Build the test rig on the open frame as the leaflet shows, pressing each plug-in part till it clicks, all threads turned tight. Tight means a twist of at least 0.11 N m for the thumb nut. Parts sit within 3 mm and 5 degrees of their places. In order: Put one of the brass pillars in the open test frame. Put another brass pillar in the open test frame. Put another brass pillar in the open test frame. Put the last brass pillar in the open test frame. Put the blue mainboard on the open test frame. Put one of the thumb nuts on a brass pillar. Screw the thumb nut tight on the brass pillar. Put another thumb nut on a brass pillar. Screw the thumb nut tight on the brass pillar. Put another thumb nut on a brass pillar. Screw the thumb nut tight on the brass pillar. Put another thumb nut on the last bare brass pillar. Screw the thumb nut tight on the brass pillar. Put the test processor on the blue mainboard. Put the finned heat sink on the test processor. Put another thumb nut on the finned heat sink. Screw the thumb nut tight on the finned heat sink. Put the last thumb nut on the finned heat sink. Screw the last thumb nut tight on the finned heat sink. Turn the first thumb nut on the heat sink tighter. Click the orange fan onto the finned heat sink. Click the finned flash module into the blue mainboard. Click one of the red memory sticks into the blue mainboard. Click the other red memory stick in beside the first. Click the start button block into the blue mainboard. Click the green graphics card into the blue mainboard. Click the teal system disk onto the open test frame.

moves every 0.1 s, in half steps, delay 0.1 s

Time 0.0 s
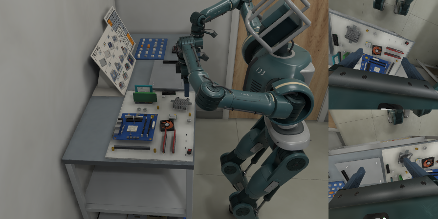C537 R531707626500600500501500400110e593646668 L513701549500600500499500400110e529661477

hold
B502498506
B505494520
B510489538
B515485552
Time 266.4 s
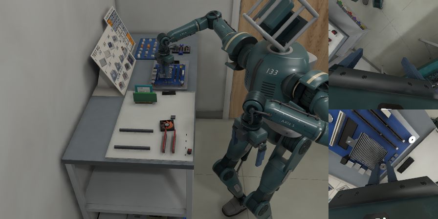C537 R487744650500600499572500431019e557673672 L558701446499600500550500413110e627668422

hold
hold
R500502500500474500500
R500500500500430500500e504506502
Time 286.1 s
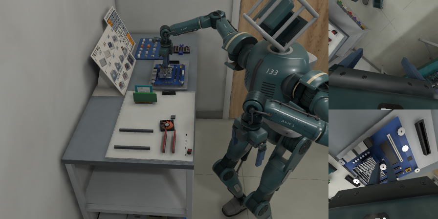C537 R489744675499600499550501586017e563674673 L558701446499600500550500413110e627668422

R500500498500624500500
R500500498500622500500e502498500
R500500498500622500500
R500498500500622500500
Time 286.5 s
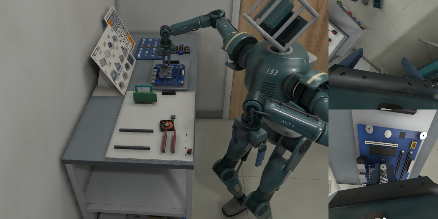C537 R489744675500600499599500514017e562673673 L558701446499600500550500413110e627668422

R500498500500622502500e502496500
R500498500500624502500
R500498498500616500500
R500498498500574500500e500500500
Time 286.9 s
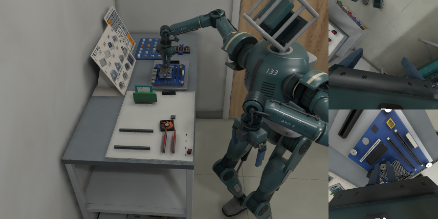C537 R489745675500600499573500431017e562672673 L558701446499600500550500413110e627668422

hold
hold
hold
R500498500500500500510
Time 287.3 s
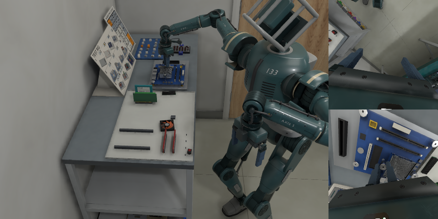C537 R489745675500600499547499412017e562672673 L558701446499600500550500413110e627668422

R500498500500500500508
hold
hold
R500502500500472500500
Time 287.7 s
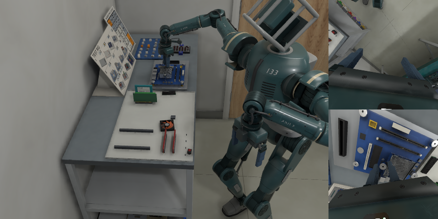C537 R489744674500600499547499412025e562672673 L558701446499600500550500413110e627668422

R500500500500426500500
R500500500500392500500e502502500
R500500500500378500500
R500500500500376500500e504508502
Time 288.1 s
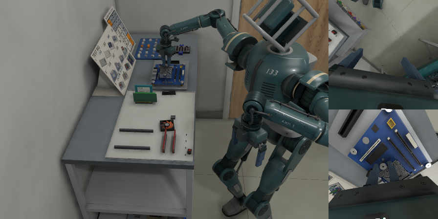C537 R489744674500600499587500451025e562672673 L558701446499600500550500413110e627668422

R500500500500378500500
R500500500500378500500
R502502500500378500500e500504500
R500500500500376500500
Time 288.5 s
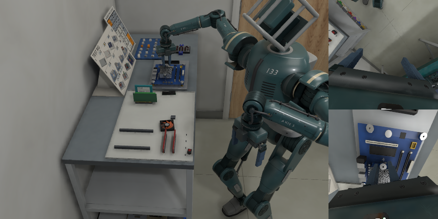C537 R489744674500600499593501537025e562673673 L558701446499600500550500413110e627667422

R500500500500376500500e502512502
R500498500500376500500
R500500500500378500500
R500502500502378500500e500502500
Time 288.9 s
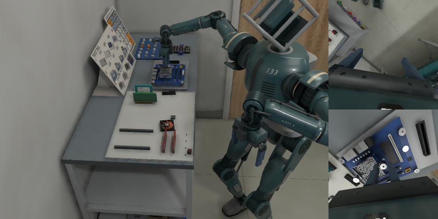C537 R489744674500600499528501596025e563674673 L558701446499600500550500413110e627667422

R500500500500378500500
R500500500500378500500e504508502
R500500502500378500500
R500500500500376500500
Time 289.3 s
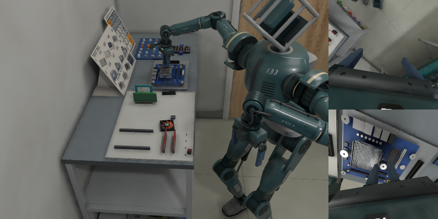C537 R489744674499600499443500582025e563675673 L558701446499600500550500413110e627667422

R500500500500376500500e500504500
R500500498500378500500
R500500500500378500500
R500500500500378500500e498502500
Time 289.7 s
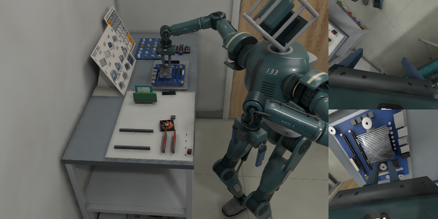C537 R489744674499600499400499506025e563676673 L558701446499600500550500413110e627668422

R500500500500376500500
R500500500500378500500e498506500
R500500500502378500500
R500498500502404500487
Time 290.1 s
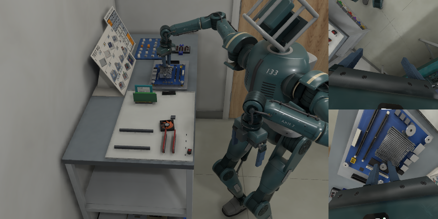C537 R489745674499600499433499426025e563676673 L558701446499600500550500413110e627668422

R500498500500452500500
Re498506500
R500502500500498500500
R500502500500526500500
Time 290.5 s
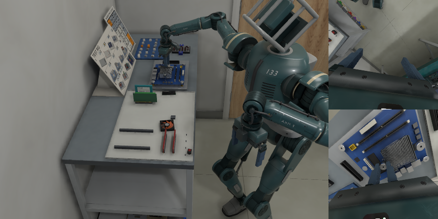C537 R489744674499600499460499408018e563676673 L558701446499600500550500413110e627668422

R500502500500576500500
R500502500500610500490e496498500
R500502500500620500500
R500500500498622500500e498500500
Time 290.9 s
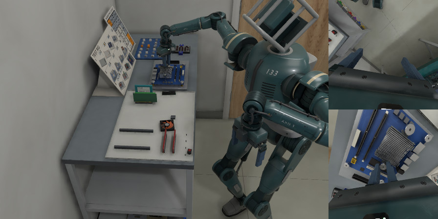C537 R489744674499600499424499435018e563676673 L558701446499600500550500413110e627668422

R500500500498624500500
R500500500500624500500e498500500
R500500500500622500500
R500500500500622500500e500500500
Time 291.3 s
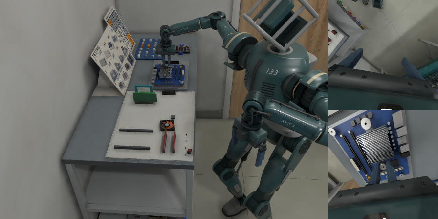C537 R489744674500600499402500519018e563675673 L558701446499600500550500413110e627668422

R500500500500624500500
R500500500500624500500
R502500500500622500500e502496500
R502500500500622500500
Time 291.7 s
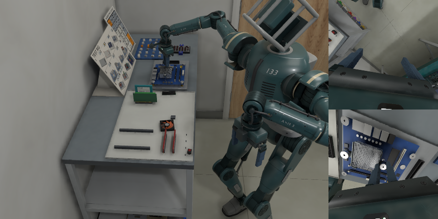C537 R489744674500600499454501589018e563674673 L558701446499600500550500413110e627668422

R502500500500622500500e500498500
R502500500500622500500
R502500500500622500500e498500500
R502500498500624500500
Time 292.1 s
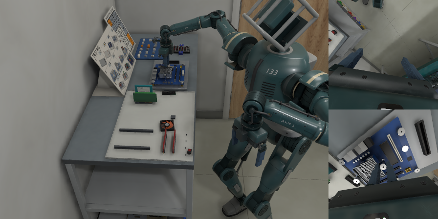C537 R489744675499600499540501591018e563674673 L558701446499600500550500413110e627668422

R502500498500624500500
R502500498498624500500e500498500
R500500498498622500500
R500500498500622500500
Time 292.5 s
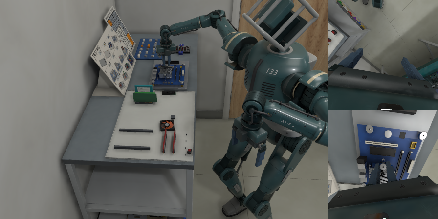C537 R489744675499600499597501525018e563673673 L558701446499600500550500413110e627668422

R500500498500622500500e502500500
R500500498500622500500
R500500498498622500500
R500500498500596502500
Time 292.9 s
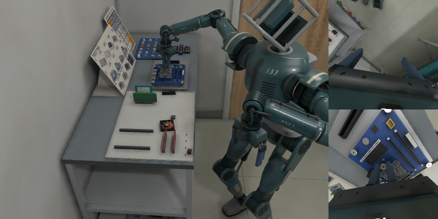C537 R489744675500600499580500440018e562673673 L558701446499600500550500413110e627668422

R500500498500548500500
R500500498500514500500
hold
hold
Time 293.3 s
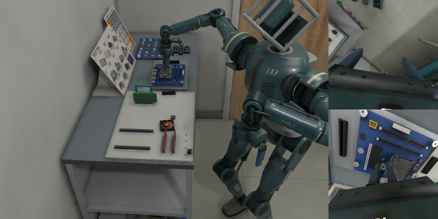C537 R489744675499600499546500411018e562671673 L558701446499600500550500413110e627668422

R500500498500498500510
R500500498500498500508
R500500500
hold
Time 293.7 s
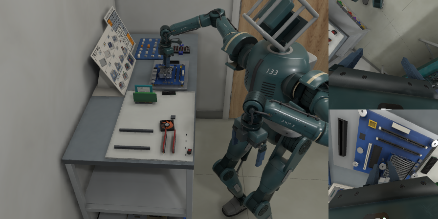C537 R489744674499600499547500412026e562671673 L558701446499600500550500413110e627668422

R500500502500476500500e504510502
R500500500500432500500
R500500500500398500500
R500500500500388500500
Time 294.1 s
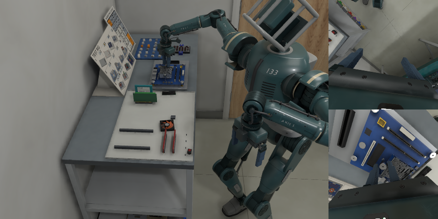C537 R489744674499600499572500431026e562673673 L558701446499600500550500413110e627668422

R500500500500388500500e498504500
R500500502500386500500
R500500502500386500500e504510502
R500500500500388500500
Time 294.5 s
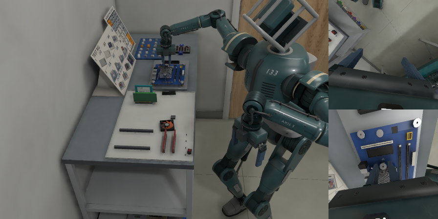C537 R489744674499600499600501507026e563673673 L558701446499600500550500413110e627668422

R500500498500386500500
R500500500502386500500e498502500
R500500500500386500500
R500500500500388500500e502510502
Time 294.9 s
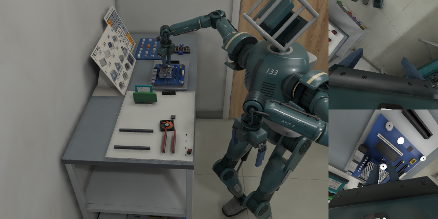C537 R489744674499600499562501578026e563674673 L558701446499600500550500413110e627668422

R500500500500386500500
R500500500500386500500
R500502500500388500500
R498500500500386500500e502506500
